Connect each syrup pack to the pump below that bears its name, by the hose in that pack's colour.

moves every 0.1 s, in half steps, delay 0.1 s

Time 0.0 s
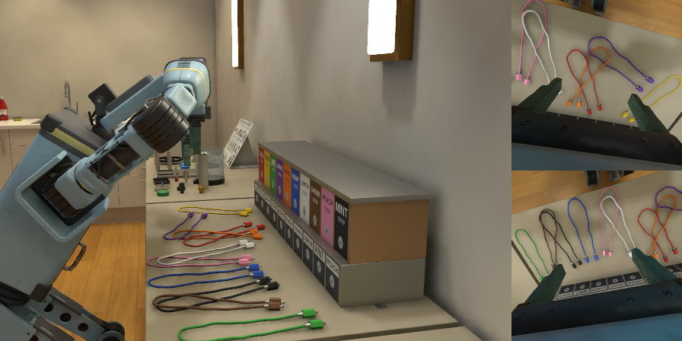C510 R460553599500600499480501598110e449527529 L442575677500600501480499598110e406537743

hold
R500496500e509508504 L500496500e506506501
R498482499e525518513 L500482500e515512500
R498468499e526508516 L500468500e518506499
R500456500e510480511 L500456500e517496496
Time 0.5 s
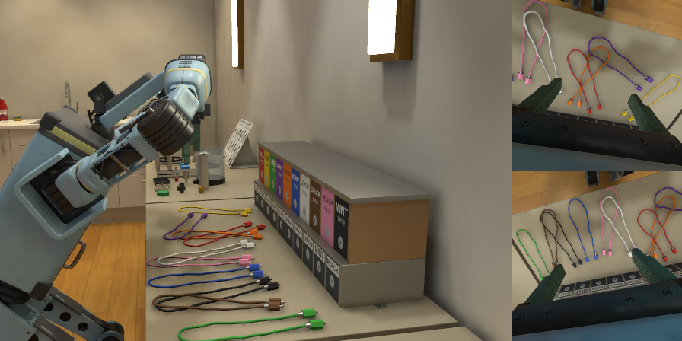C510 R459550599500600500480500598110e452529530 L442572677500600501480499598110e408538743

R500500500e501498498 L500500500e499496502
R498522499e500514496 Le492504503
hold
hold
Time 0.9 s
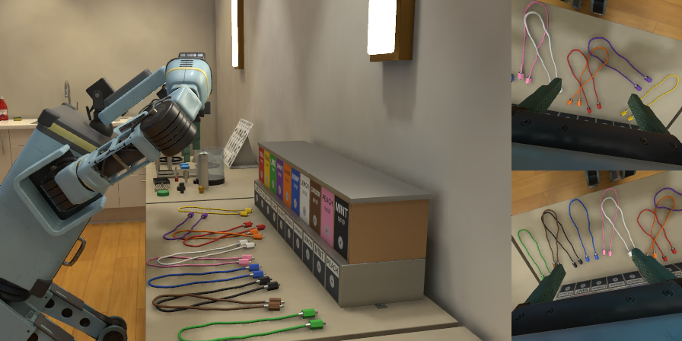C510 R460549599500600499481501598110e453529531 L442571677500600501480499598110e409538743

L498498499
hold
B500502500
B499506500
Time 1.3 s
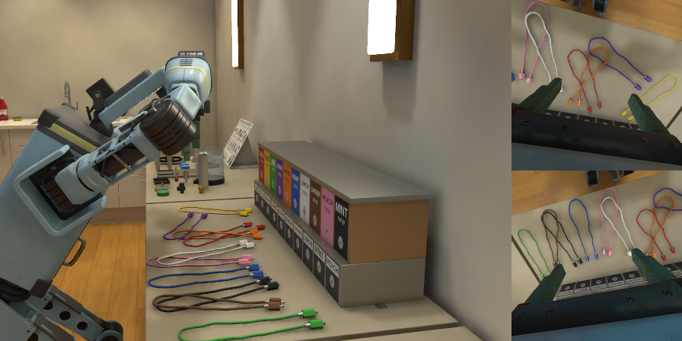C510 R459549599500600499480501598110e453529531 L442570677500600501480499598110e409538743

B498512501
B497518501
B496523501
B495527501
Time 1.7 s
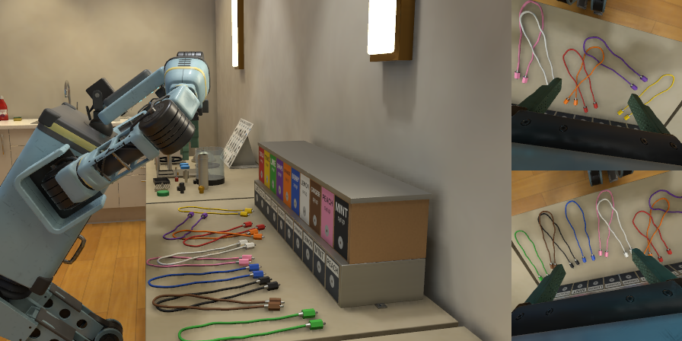C510 R457549605500600500480500598110e452529536 L440570683500600501480499598110e407538748

B495531501
B495533502
B494535502
B494535502
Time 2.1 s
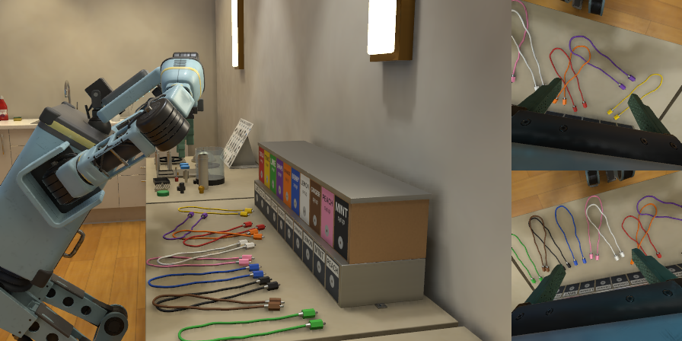C510 R452549621500600499480501598110e446529553 L434570699500600501480499598110e400538764

B494534501
B494532501
B495529501
B496526502
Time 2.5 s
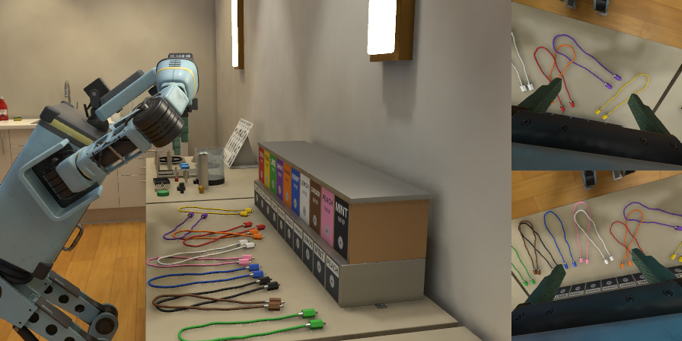C510 R446549635500600499479501598110e441529566 L428570713500600501479499598110e394538778

B497521501
B497516501
B498510500
hold
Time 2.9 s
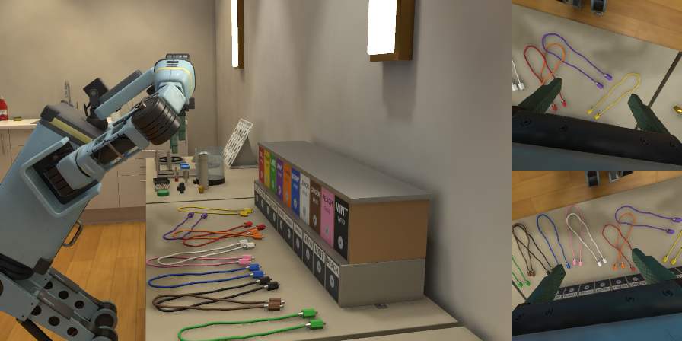C510 R443549642500600499479501598110e438529574 L425570720500600501479499598110e391538785

hold
hold
hold
hold
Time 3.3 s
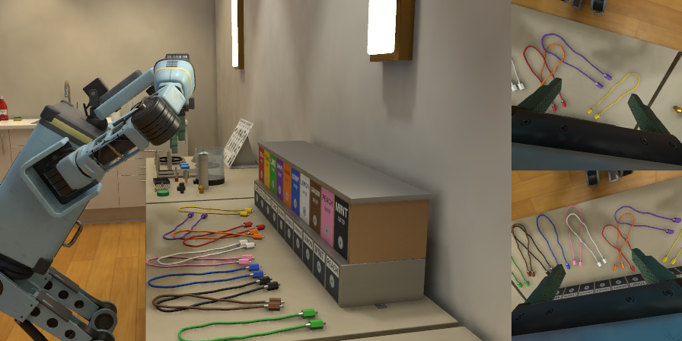C510 R444549641500600499479501598110e438529574 L425570719500600501479499598110e391538785

R515516496501500492460 L513508510501500492460
R533536488503500484460 L529516519503500484460
R548554484506500476460 L540522528505500478460
R558564481507500473460 L546526535507500473460
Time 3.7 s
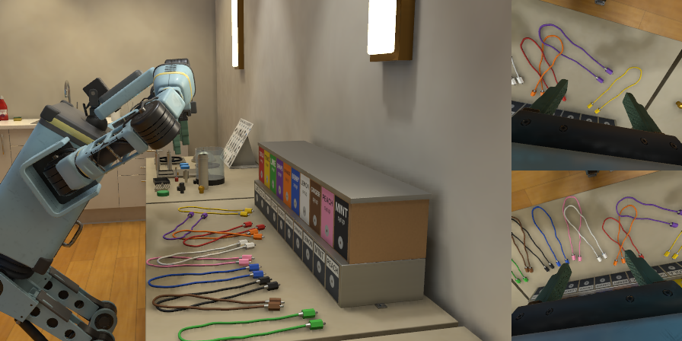C510 R448554640508600501479501598081e438531571 L429573722508600502479500598084e390539786

R561566480506500470464 L550530537506500470461
R561566480507500468500e492540453 L551530537507500468500
R561566480507500468500e488540451 L551528539507498468500
R561564480506500470500 L551526537506498470500
